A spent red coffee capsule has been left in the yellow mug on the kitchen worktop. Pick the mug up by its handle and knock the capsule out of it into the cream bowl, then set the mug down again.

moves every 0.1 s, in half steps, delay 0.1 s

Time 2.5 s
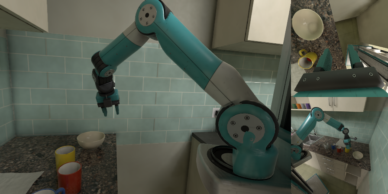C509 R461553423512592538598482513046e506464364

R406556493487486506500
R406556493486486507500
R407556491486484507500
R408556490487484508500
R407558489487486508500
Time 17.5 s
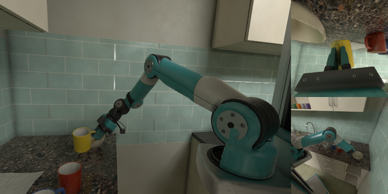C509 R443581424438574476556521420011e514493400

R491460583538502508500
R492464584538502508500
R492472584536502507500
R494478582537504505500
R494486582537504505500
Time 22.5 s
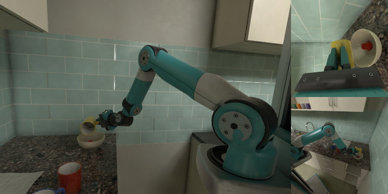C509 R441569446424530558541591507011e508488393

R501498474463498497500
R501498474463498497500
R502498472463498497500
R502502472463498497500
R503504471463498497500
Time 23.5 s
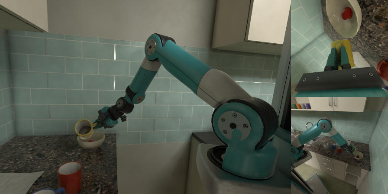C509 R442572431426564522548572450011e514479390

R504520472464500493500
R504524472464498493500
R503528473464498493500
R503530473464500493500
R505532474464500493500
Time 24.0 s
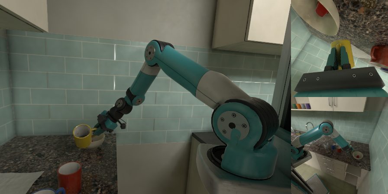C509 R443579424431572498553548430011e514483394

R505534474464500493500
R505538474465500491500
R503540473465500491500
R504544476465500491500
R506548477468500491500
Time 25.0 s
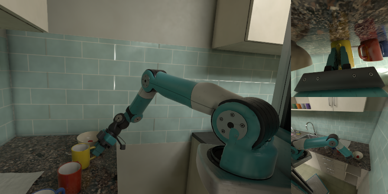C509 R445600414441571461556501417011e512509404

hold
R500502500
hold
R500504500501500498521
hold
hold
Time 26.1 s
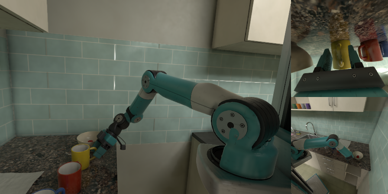C509 R445599414442571460556500417051e512510404

R533444522500500500540
R535432523500500500540
R530434520500500500522
R522446514
R515464510
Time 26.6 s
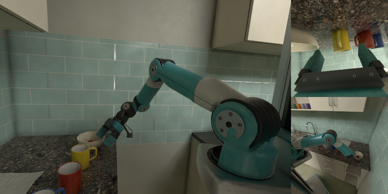C509 R453584420441571461556500417094e519498405

R507484504
R502494501
hold
hold
hold
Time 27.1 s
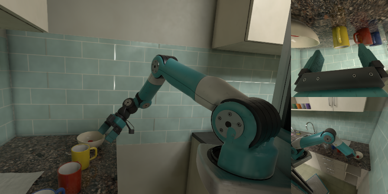C509 R455581421441571461556500417094e521494404

hold
hold
hold
hold
hold
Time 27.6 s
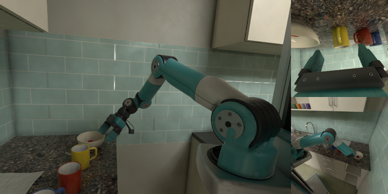C509 R455581421441571461556500417094e521494404

done
